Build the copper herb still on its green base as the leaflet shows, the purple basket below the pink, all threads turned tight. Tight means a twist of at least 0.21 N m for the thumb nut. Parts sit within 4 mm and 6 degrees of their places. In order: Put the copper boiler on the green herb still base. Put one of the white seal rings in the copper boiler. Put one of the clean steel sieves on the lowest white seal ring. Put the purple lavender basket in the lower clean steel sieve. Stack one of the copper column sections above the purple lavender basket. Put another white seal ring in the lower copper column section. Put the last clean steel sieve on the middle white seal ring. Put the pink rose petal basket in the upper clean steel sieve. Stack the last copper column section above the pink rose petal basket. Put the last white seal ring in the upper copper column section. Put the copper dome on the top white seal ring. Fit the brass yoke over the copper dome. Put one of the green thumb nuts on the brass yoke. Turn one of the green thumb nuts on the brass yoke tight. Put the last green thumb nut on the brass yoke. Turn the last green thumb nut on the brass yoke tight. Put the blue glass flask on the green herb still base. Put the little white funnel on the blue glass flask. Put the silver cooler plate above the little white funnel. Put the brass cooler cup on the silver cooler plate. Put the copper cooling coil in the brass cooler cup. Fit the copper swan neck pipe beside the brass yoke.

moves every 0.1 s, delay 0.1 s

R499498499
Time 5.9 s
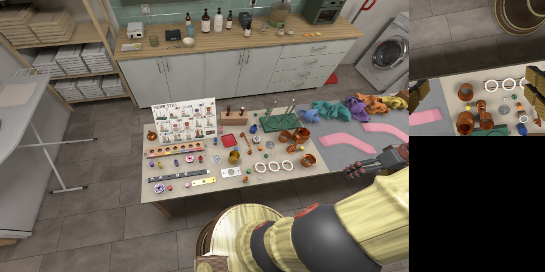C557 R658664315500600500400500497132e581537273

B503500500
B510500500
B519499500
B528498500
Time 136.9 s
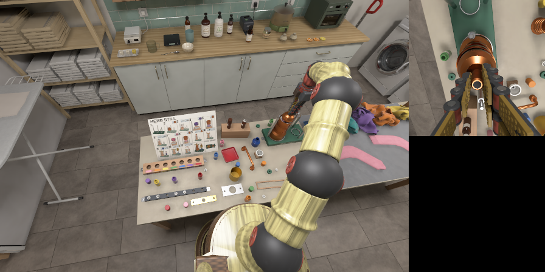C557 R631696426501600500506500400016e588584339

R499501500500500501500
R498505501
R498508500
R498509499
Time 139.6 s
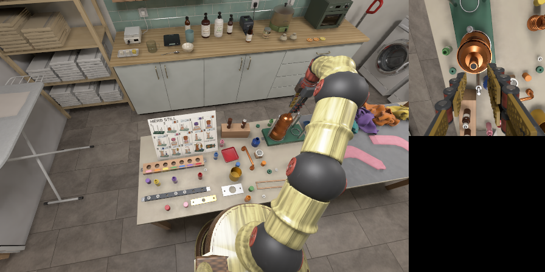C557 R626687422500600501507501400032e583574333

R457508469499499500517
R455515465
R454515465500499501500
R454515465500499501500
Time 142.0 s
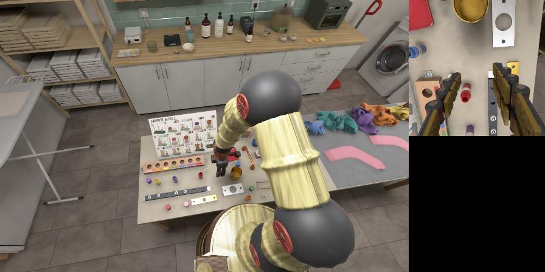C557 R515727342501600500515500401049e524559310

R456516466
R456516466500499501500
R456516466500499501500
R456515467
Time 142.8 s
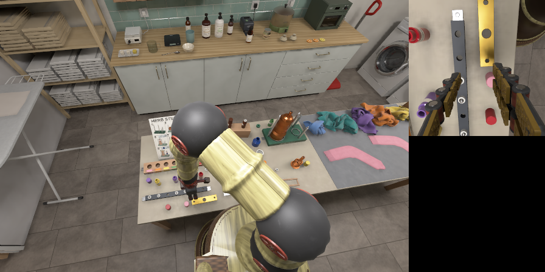C557 R479741316501600500518500402049e493571300

R479506484
R490502492
R497499498500499501500
hold
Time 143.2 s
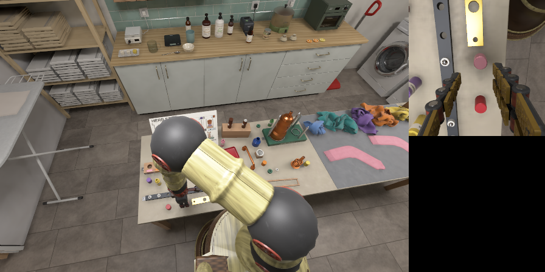C557 R472744310500600500518500402049e489573297

hold
R500499499 B500499500
B501491500
B503476500
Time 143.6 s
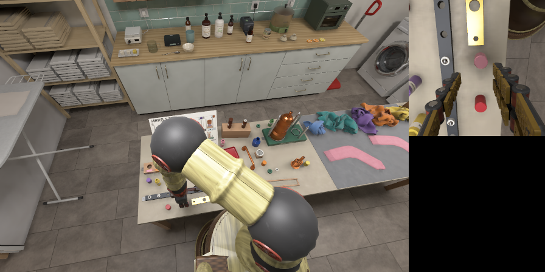C557 R472744310500600500519500402049e490573297

B505461500
B507451500
B507449500
B506454500
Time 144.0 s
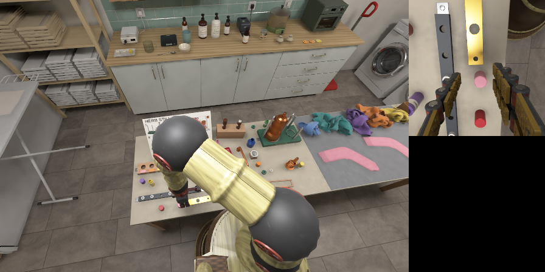C557 R473744310500600500519500402049e493573298

B505465499
B503482499
hold
hold
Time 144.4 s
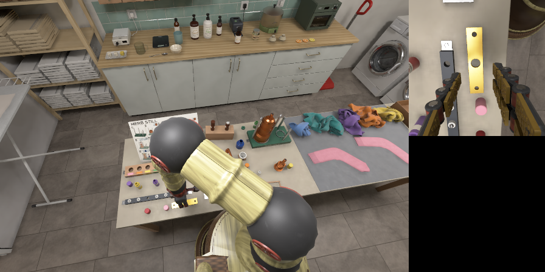C557 R469744310499600500519500402049e485574296

hold
hold
hold
R504506500
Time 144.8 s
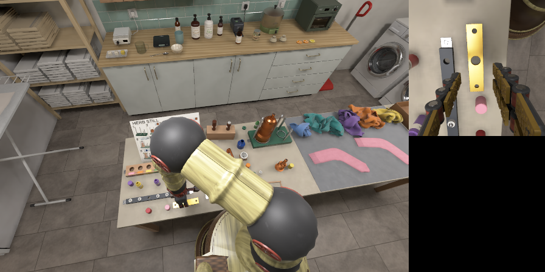C557 R472744310500600500519500402049e490573297

R502516500
R502526499
R503530500
R505526499
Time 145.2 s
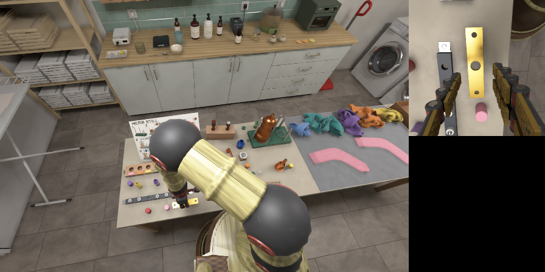C557 R472753310500600500519500402049e484582301

R505518500
R504507500
hold
hold
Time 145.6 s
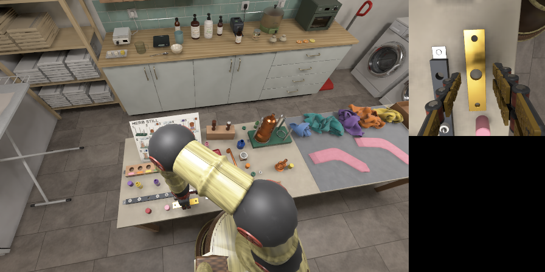C557 R473759310500600500519500402049e483587303

hold
hold
R501499499
R502499499
R503500499
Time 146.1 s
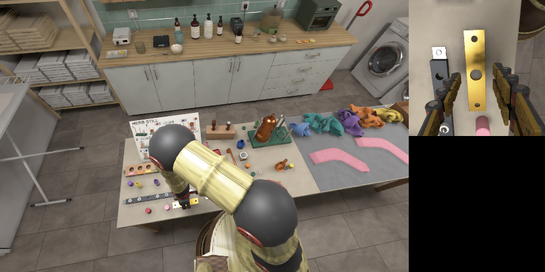C557 R473760311500600500519500402049e483587303

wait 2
R501498499
hold
R500499499
R498502499
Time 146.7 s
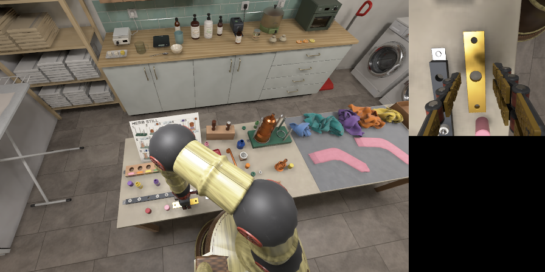C557 R474760311500600500519500402049e483587303

R496505500
R497507500
R498509500
R500512499
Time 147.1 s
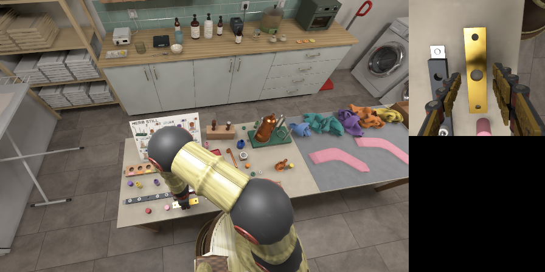C557 R472763311500600500519500402049e481590304

R501512498
hold
hold
R501498500500500500472
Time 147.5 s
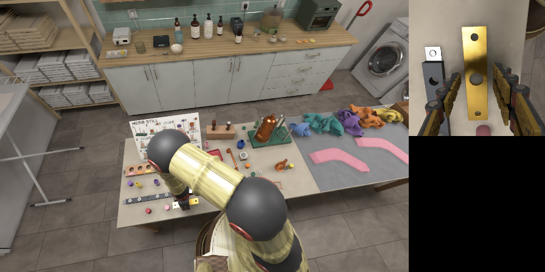C557 R472767310500600500519500402049e480594304

hold
hold
R500498499
hold
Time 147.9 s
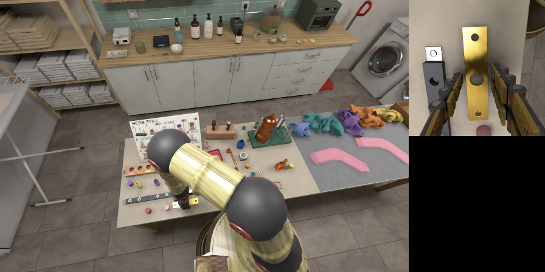C557 R472767311500600500519500402036e480594305

hold
hold
hold
hold
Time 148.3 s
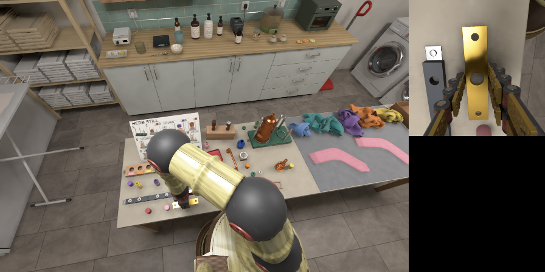C557 R472767311500600500519500402034e480594304

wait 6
R501497499
hold
hold
R501488500
R501476500
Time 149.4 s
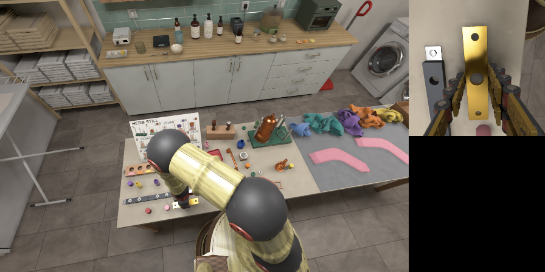C557 R472766310500600500519500402033e480593304

R501462501
R505454502
R514457510
R526466519
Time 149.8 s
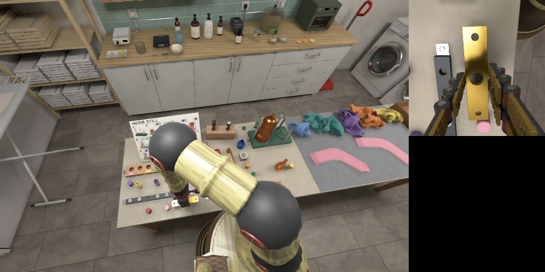C557 R473751312500600500519500402033e489577301

R536475527500501500500
R540478533
R542479534
R543479533
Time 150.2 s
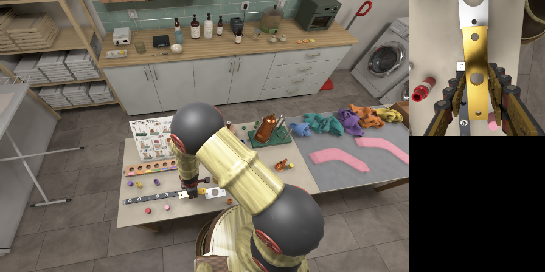C557 R487741323499600500518500402033e504569308

R544479532
R543479533
R543479534
R543479534
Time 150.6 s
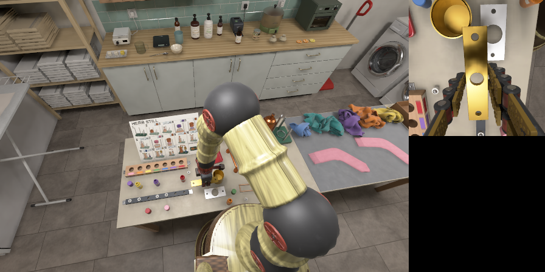C557 R505733337499600500518500402033e519563313

R544479535
R544479534500501499500
R544479534
R544479534
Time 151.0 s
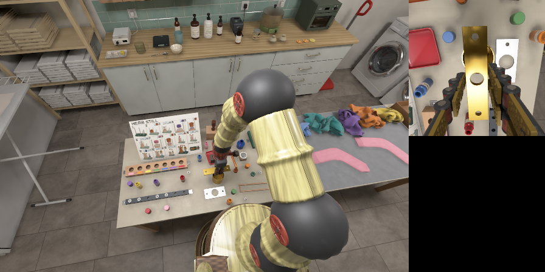C557 R522725351499600499518500402033e533558315

R543479535
R543479535
R544479534
R544479534
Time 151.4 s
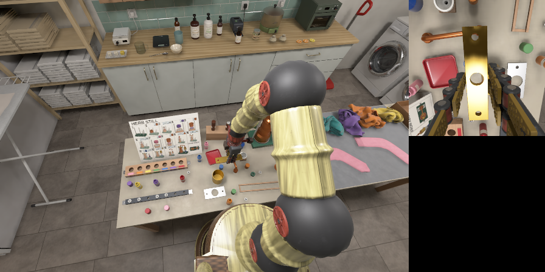C557 R540718364499600499518500402033e544556316

R544478535
R544478535
R544479534
R544479534
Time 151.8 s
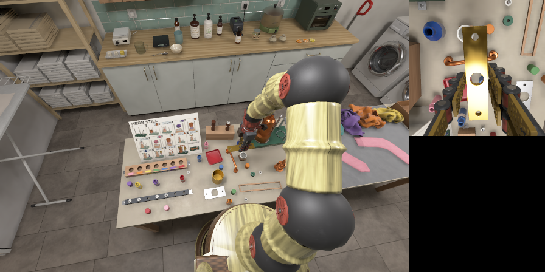C557 R557709378499600499518499402033e553556318

R544479534501501499500
R543479534
R543479534
R543479534
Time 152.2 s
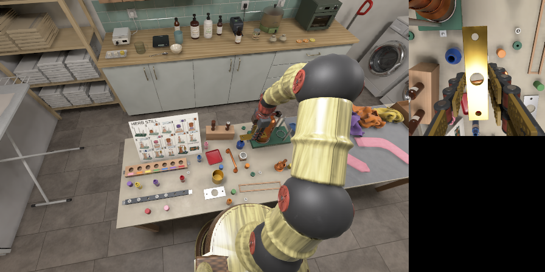C557 R575702392500600500517500401033e561558321

R543478534
R542479533
R541482532
R538486529
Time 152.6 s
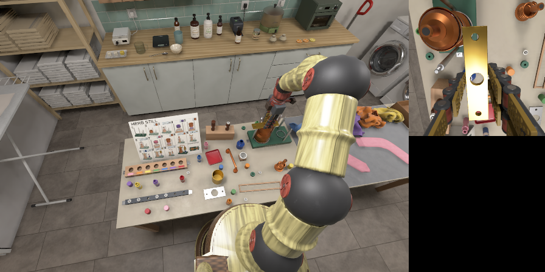C557 R593694406500600500517500401033e569562326

R530490523
R519493515
R508495506
R501495501
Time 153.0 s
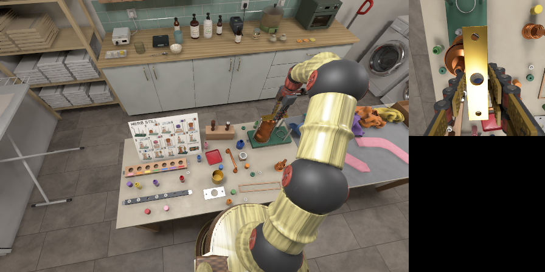C557 R604691415500600500517500401033e573567330

Re501511503
hold
hold
R499498502
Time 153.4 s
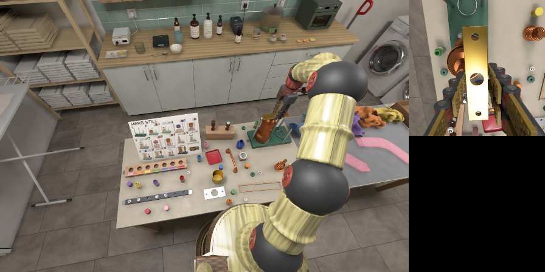C557 R604691415500600500517500401033e573567330

R498499506500501500500
R497499510
R496500512
R497502510
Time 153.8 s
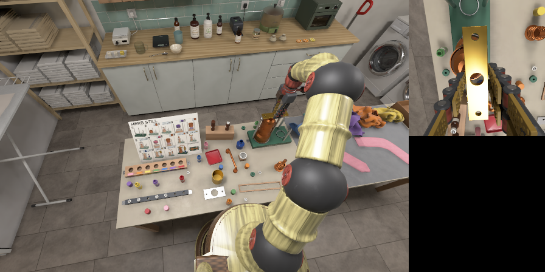C557 R604691419500600500516500401033e573570333

R498504508500500501500
R498508503
R499511500
R499513498
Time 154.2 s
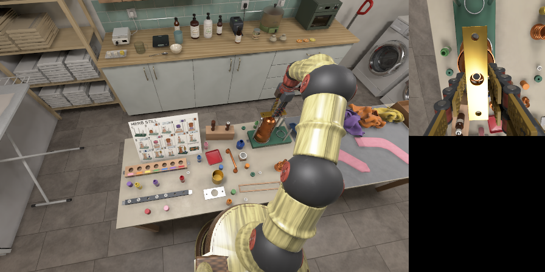C557 R603695422499600499516500401033e574574335

R499513498
R498512498
R498512499
R499510499
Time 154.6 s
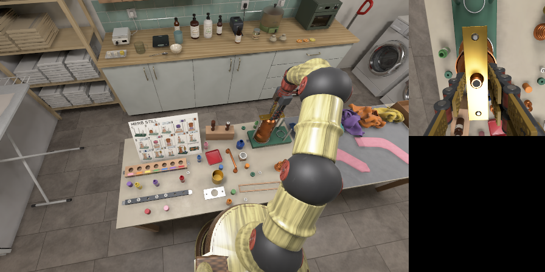C557 R603701422499600500516500401033e574577337

R499507498
hold
hold
R499502498500500500512
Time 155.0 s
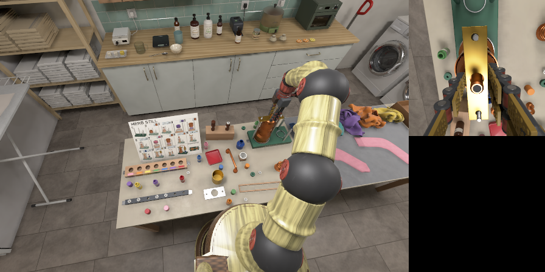C557 R603704422499600500516500401034e575578338

hold
hold
hold
hold
hold
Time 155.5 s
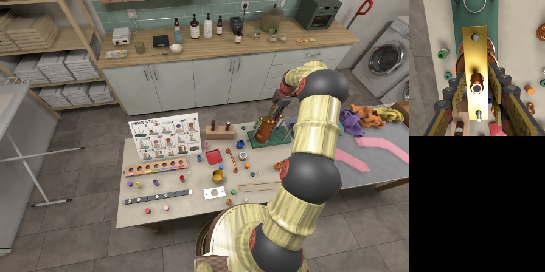C557 R603704422499600500516500401034e575578338

hold
hold
hold
hold
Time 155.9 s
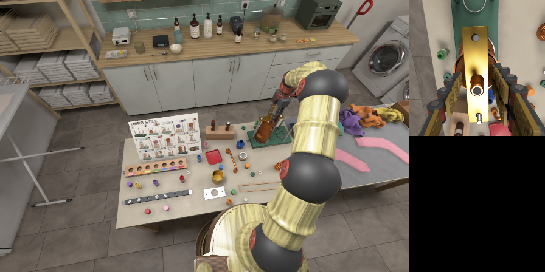C557 R603705422499600500516500401046e575578337

hold
hold
hold
hold
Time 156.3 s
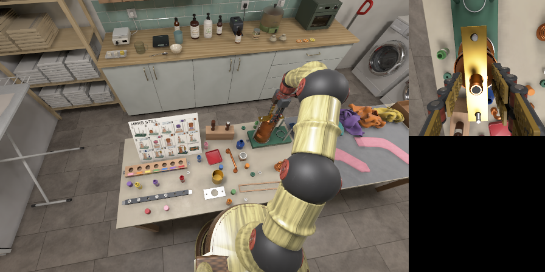C557 R603705422499600500516500401046e575578338

hold
R497498498
hold
hold
hold
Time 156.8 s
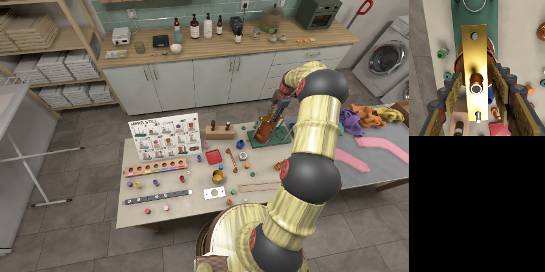C557 R603705422499600500516500401046e575578338

R499488499
R499476498
R496465491500501499500
R493465481
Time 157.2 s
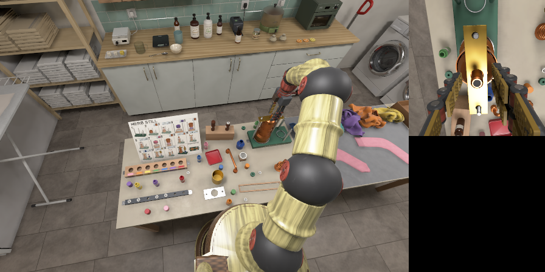C557 R602697420500600500515500401046e573573334

R489476471500502500500
R486493463500504500500
R485516459499504500500
R485530460499504500500
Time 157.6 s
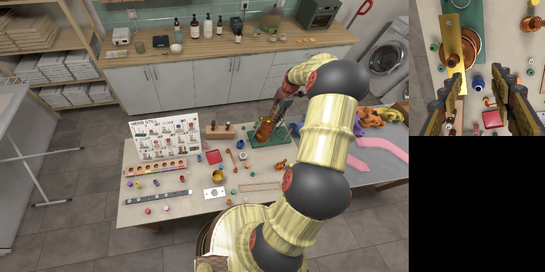C557 R598694408500600501511501401046e570563326

R485540460499504501500
R486541461500504500500
R486541459500504500500
R486540459500504500500
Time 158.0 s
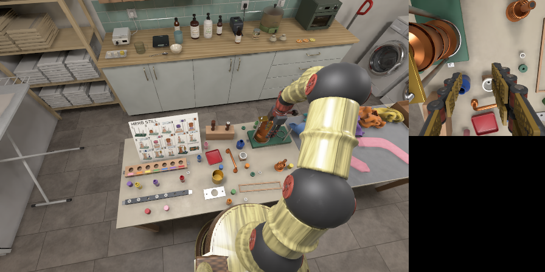C557 R592712391500600500505500400046e569565324

R486540459500504500500
R486540460500504500500
R485541460500504500500
R486541461500503500500
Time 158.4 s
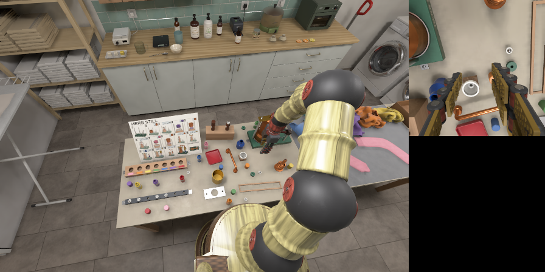C557 R586729376500600500499500400046e570570325

R486541460500503500500
R486540461500504500500
R487540463500504500500
R488538467500503500500
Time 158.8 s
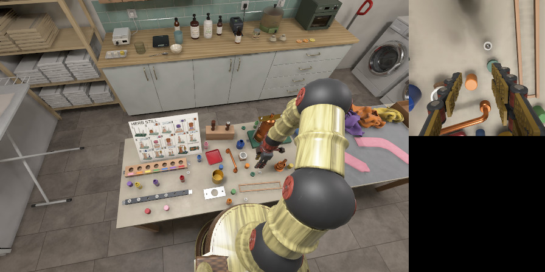C557 R581747360500600500494500400046e571579329

R492532477500502500500
R496523489
R499511497
R500503498
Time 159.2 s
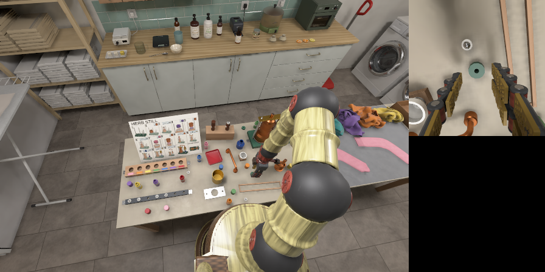C557 R579758354500600500492500400046e571587332

hold
hold
R499505500500499500500
R499513500500497500500
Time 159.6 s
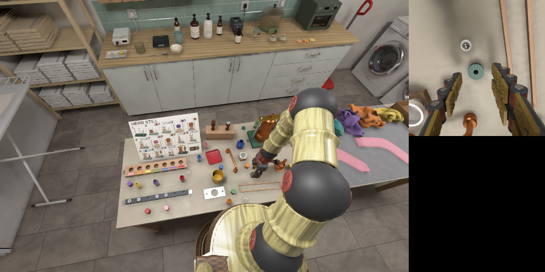C557 R579759355500600500493500400046e572588333

R499516500
R500513500
R500509499
R500506498
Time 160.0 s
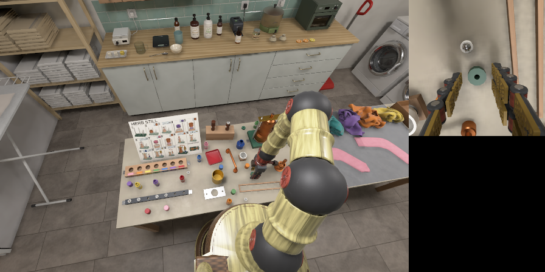C557 R579765354500600499495499400046e572594335

hold
hold
hold
R499499499500500500471
hold
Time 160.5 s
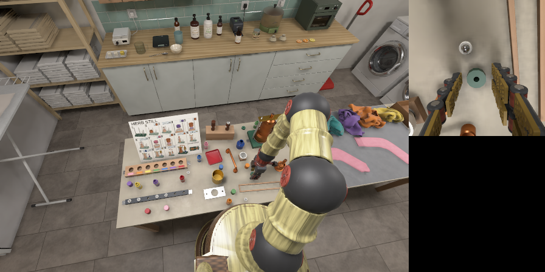C557 R579766354500600500495500400046e573595335

hold
hold
hold
hold
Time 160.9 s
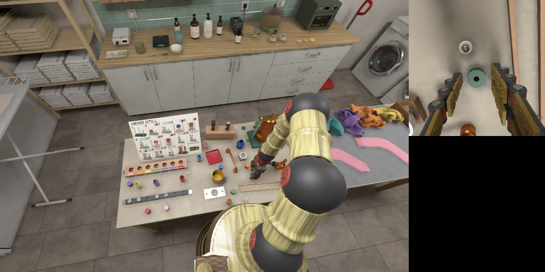C557 R579766354500600500495500400038e572595335

hold
hold
hold
hold
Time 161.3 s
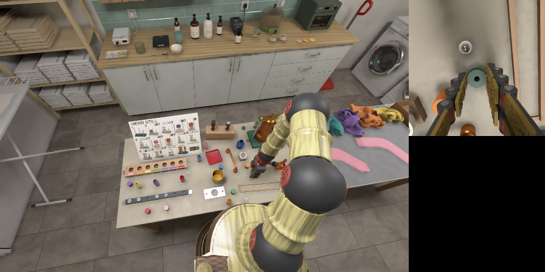C557 R579766354500600500495500400028e573595335

hold
hold
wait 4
R501499500
hold
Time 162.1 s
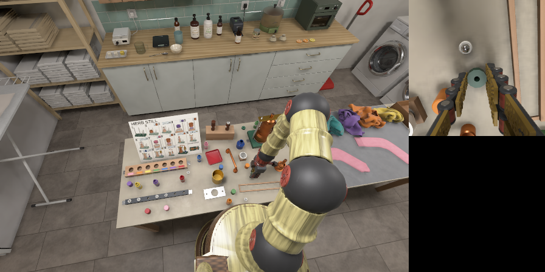C557 R579766354500600500495500400027e573595335

hold
hold
R500489499
R500478501
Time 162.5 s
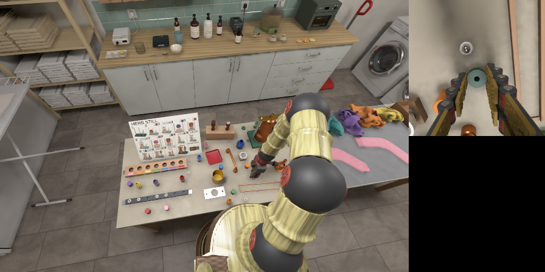C557 R579766355500600499495499400027e573594335

R501466511500497500500
R501460521500495500500
R502456531500493500500
R503456535499492500500
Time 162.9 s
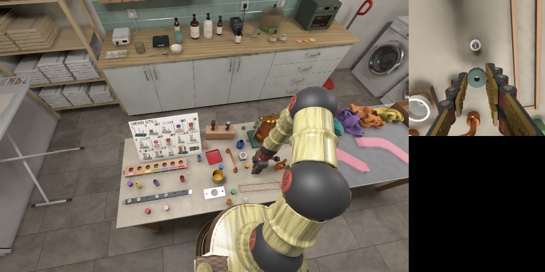C557 R579752361500600500500500400027e570582331

R503456536500492500500
R503456536500492501500
R503456535500492501500
R503455535500492500500
